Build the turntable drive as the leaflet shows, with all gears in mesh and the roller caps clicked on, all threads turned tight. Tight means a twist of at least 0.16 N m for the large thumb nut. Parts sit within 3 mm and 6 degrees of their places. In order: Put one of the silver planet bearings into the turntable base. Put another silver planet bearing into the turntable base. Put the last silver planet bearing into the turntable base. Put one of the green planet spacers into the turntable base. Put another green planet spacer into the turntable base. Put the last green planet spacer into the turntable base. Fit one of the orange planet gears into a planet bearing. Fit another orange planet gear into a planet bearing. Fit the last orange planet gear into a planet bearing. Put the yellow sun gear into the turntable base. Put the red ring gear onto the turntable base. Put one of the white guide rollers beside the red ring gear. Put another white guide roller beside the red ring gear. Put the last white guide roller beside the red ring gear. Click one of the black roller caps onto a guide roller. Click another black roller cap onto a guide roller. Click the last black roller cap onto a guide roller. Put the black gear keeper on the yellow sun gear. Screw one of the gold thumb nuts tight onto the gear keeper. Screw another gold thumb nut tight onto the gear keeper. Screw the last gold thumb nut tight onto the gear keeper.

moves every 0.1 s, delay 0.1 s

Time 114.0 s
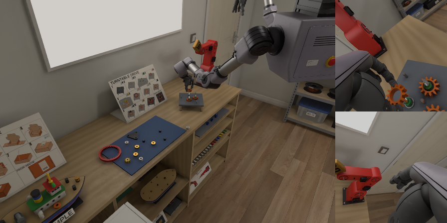C533 R615562640500600500483500599096t515488623i526605624m505606625r484606622l460602603e658576580 L540693620500600500437500422019t514477624i522433626m505455563r488458556l472460551e560633533

hold
hold
hold
L499500500500501500500
L498500500500502500500
L498502500
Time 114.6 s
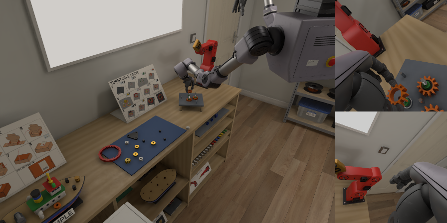C533 R615562640500600500483500599096t515488623i526605624m505606625r484606622l460602603e658576580 L540694620500600500437500423019t516478624i522433626m505455563r488457555l472460551e561633534

L499504500
L501506500
L501506500
L500505500
L499505500
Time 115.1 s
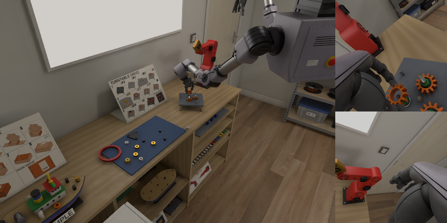C533 R615562640500600500483500599096t515488623i526605624m505606625r484606622l460602603e658576580 L540696620500600500436500423019t516478624i522433626m505455563r488457555l472460551e561632535

L500506500
L500506500
L500506500
L500505500
L500505500
